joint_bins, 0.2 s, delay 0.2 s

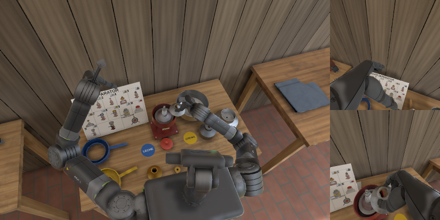R joints 39 31 -39 121 20 -89 92, 500 -108 1056, 29 50 -81, 86 -51 0, 23, tips 15 19 124, 15 70 125, 6 45 63, -10 42 56, -22 42 51. L joints 80 40 -31 107 50 -108 90, 520 232 1336, 41 -49 -77, -76 -64 0, 96, tips 15 12 123, 21 -106 124, 4 -106 125, -13 -107 122, -28 -104 102. Torso joints 378. Base. Camera -122 126 2040, 52 -13 -84, -23 -97 1

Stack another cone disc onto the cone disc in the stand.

134 118 124 113 126 135 123 22 128 128 128 128 128 128 128 128 128 128 128 128 128 128 128 128 128 128 128 128 128 128 255 128 128 128 128 128 128 128 128 128 128 128 128 128 128 128 128 128 128 128
